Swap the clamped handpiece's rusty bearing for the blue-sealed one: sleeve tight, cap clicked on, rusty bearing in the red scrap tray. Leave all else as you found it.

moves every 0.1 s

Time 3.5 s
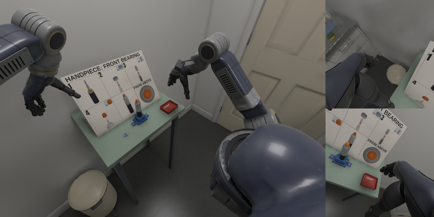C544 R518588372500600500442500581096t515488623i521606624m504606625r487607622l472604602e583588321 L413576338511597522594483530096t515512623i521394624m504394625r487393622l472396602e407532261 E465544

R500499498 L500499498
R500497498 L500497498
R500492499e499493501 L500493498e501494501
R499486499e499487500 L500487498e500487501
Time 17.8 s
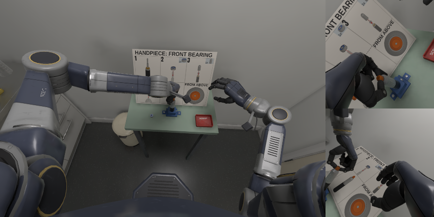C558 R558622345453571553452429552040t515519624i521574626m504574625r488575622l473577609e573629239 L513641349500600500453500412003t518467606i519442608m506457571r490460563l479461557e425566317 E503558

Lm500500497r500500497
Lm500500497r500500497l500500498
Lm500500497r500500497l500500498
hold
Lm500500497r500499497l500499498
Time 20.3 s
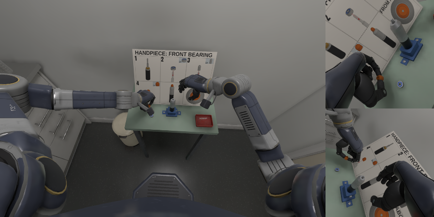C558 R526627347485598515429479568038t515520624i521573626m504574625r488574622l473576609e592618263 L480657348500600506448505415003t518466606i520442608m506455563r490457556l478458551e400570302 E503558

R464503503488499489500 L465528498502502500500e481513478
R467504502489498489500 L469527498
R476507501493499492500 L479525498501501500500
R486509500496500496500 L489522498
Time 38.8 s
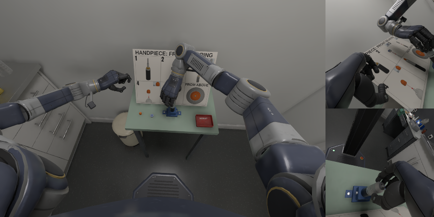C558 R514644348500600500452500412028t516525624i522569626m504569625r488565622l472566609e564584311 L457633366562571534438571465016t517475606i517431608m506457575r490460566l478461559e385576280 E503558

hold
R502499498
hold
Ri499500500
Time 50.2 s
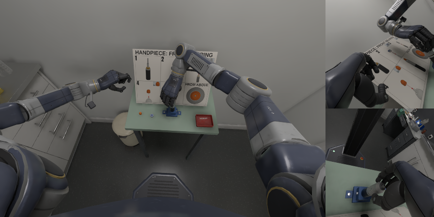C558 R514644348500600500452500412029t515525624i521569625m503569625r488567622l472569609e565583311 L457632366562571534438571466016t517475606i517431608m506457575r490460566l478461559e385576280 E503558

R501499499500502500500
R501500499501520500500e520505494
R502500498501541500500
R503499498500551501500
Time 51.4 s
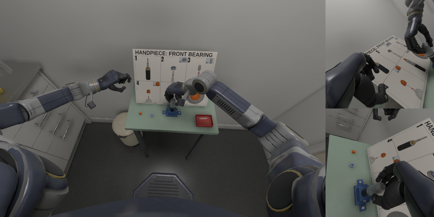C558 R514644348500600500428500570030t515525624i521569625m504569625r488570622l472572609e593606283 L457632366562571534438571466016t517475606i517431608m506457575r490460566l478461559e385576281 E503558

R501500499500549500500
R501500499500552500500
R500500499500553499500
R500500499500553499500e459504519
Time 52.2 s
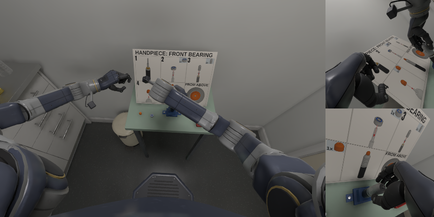C558 R514644349499600501571500570030t515525624i521569625m504569625r488570622l472572609e561613291 L457633366562571534438571465016t517475606i517431608m506457575r490460566l478461559e385576281 E503558

R500499497499524499500
Rt500505500i500495500m500496500r500494500l500495500
Rt500502499i499499500m499500500r500495500l500495500
R502500499500499500500t500508498i499496499m500499500
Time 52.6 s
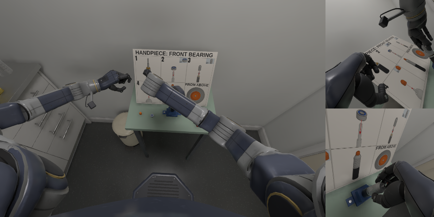C558 R514644348500600500584500554023t515528625i521566626m504565625r488564622l472566609e556611293 L457633366562571534438571465016t517475606i517431608m506457575r490460566l478461559e386576281 E503558

Rt501515496i499493498m500498499
R501500499500490500500t501518495i500492498m500497499
R502500499500469500500e527505492
R502500499500453500500t501517495i500490497m500496499r500498500l501498500
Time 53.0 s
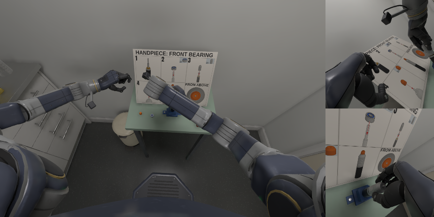C558 R514644348500600500570500571020t516530624i521565625m504565625r488562622l472563609e562613292 L457633366562571534438571466016t517475606i517431608m506457575r490460566l478461559e386576281 E503558

R503499499500447500500e545507480
R503499500500446500500
R502500500500446500500t499516495e542498480
R502499500501446500500
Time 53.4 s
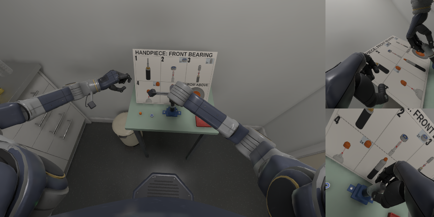C558 R514644348500600499497501600019t517530624i522564625m504563625r488560622l473561609e580614283 L457633366562571534438571466016t517475606i517431608m506457575r490460566l478461559e385576281 E503558

R502499500501447500500
R502499500500449501500e531479503
R502500500500451501500
R502500500500452501500
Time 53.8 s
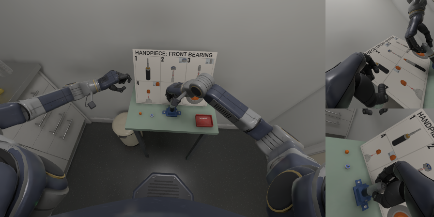C558 R514644348501600500427501569019t515531624i522564625m504564625r488560622l473561609e593606283 L457633366562571534438571466016t517475606i517431608m506457575r490460566l478461559e385576281 E503558

R501500500500453500500
R501500500500453501500
R501498500500465501500
R500497500500485501500
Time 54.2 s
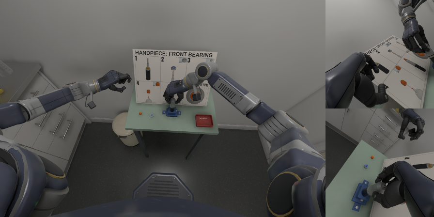C558 R514644348501600500401501511019t515531624i522565625m504565625r488560622l473561609e592598292 L457633366562571534438571465016t517475606i517431608m506457575r490460566l478461559e385576281 E503558

R500496500
R500495499
R500495499
hold
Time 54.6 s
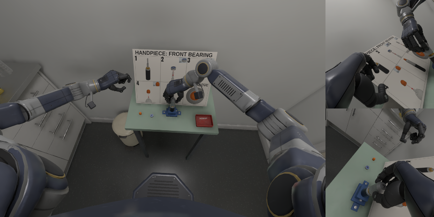C558 R514642348500600500400500508019t515531624i522565625m504565625r488560622l473561609e591598293 L457633366562571534438571466016t517475606i517431608m506457575r490460566l478461559e385576281 E503558

hold
hold
R500499498
R500497497 L503499498
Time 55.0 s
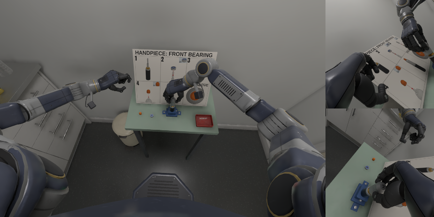C558 R514642348500600500400500509019t515531624i522565625m504565625r488560622l473561609e592598292 L457633366562571534438571466016t517475606i517431608m506457575r490460566l478461559e385576281 E503558

R500492497t500515496m501495498 L511498496497497503500
R501486498 L521497493494494506500
R501483498 L530497490492492508500
R501482499e503490506 L537496489491491509500
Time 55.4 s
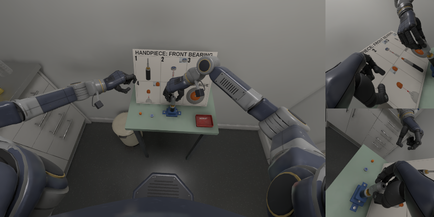C558 R514637348500600500400500509019t514531624i522564625m504565625r488560622l473561609e593596293 L465632364553578533436562455016t517475606i517431608m506457575r490460566l478461559e384572280 E503558

R501479499e503488507 L539496488490490510500
R503477499e503489505 L539496488490490511500
R511479499e507492500 L539496488489490511500
R523484498500501500500e513495493 L538496489489489511500
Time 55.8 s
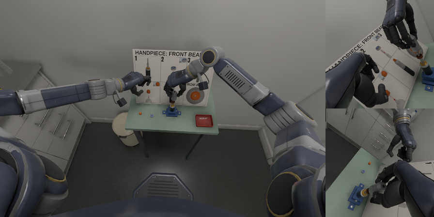C558 R516628348500600500400500509019t514531624i522564625m504565625r488560622l473561609e595591295 L482631359536590525436543437016t517475606i517431608m506457575r490460566l478461559e388564289 E503558

R535490497500503501500e518499485 L539496489490489511500
R545495497500503500500e521501480 L539497488490490511500
R548498497500503500500e520502478 L539498488490490511500
R548498497500504500500e518501478 L538497489490489511500e553476538
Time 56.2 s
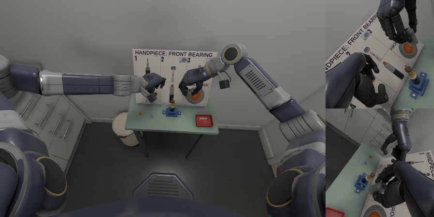C558 R534625347500600500401500513019t514531624i522564625m504565625r488560622l473561609e604592286 L498631353517598514442522421016t517475606i517431608m506457575r490460566l478461559e404556306 E503558

R548497497500504500500e517500479 L537497490490489511500e557477532
R547497497500503500500e515499481 L535498490491491510500e554484525
R545497497499503499500t502514495m500493497e512498483 L525502492493494507500e541494516
R542497498499504499500e510497486 L514507495496496504500
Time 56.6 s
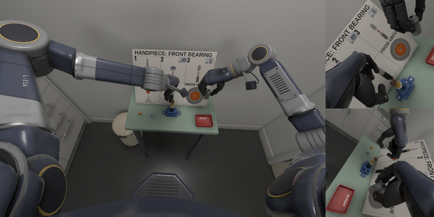C558 R555624346500600500402500519019t514531624i522564625m504565625r488560622l473561609e610592276 L512631349502600502452502412016t517475606i517431608m506457575r490460566l478461559e425549317 E503558

R533498498e508497489 L505506497498498502500
R522498498500502500500e506497493
R511498498
R503499499500500499500
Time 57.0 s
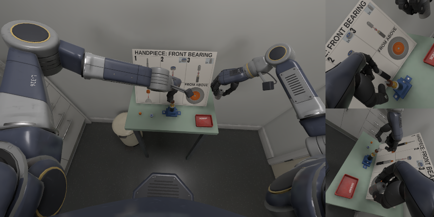C558 R566624346499600500402499522019t515531624i522564625m504565625r488560622l473561609e613591272 L513632349500600500453500412016t517475606i517431608m506457575r490460566l478461559e428549318 E503558

hold
hold
hold
hold
R498499499 L498500499
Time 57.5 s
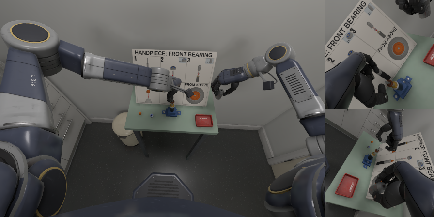C558 R566624346500600500402500522019t515531624i522564625m504565625r488560622l473561609e613591272 L513632349500600500453500412016t517475606i517431608m506457575r490460566l478461559e428549318 E503558

R496499499 L496500499
hold
hold
hold
Rt502514496 L499501499
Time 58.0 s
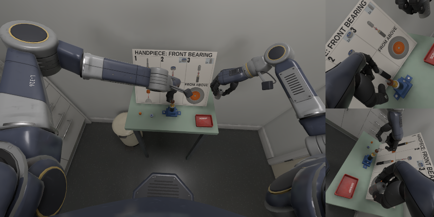C558 R565624346500600500402500522019t515531624i522564625m504565625r488560622l473561609e613591273 L513632349500600500453500412016t517475606i517431608m506457575r490460566l478461559e428550318 E503558

L499510499
L499519499
L499522499e504515502
L499521499e505514502
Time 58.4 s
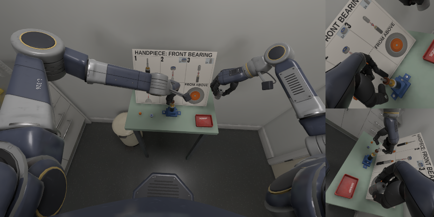C558 R565624346500600500402500522019t515531624i522564625m504565625r488560622l473561609e613591273 L513640349500600500453500412016t517475606i517431608m506457575r490460566l478461559e428555319 E503558

L499518499e504513501
L499513499
L499506499
L499501499
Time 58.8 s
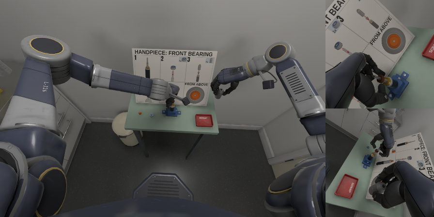C558 R565623346500600500402500522019t515531624i522564625m504565625r488560622l473561609e613590273 L513645349500600500453500412016t517475606i517431608m506457575r490460566l478461559e429558319 E503558

hold
Lt501496500i500505500
R499499499 Lt501495500
Li501505500
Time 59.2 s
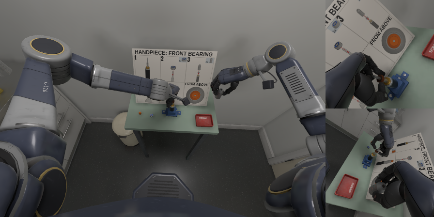C558 R565623346500600500402500522019t515531624i522564625m504565625r488560622l473561609e613590273 L513645349500600500453500412011t517472607i517435608m506457575r490460566l478461559e429558319 E503558

Li501505500
Li501505500
Lt500498500i500505500
Lt500497500i500501500
Lt500500499i500502499
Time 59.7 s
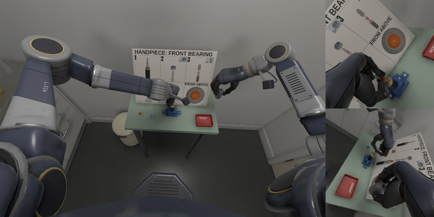C558 R565623346500600500402500522019t515531624i522564625m504565625r488560622l473561609e613590273 L513645349500600500453500412007t518469607i518439609m506457575r490460566l478461559e429558319 E503558

Lt500498499i501504498m500500498r500500499l501500499
Lt500497498i501506497m500500497r500500497l501500497
Lm500500497
Lt501496498i501506497m500500497r500500497
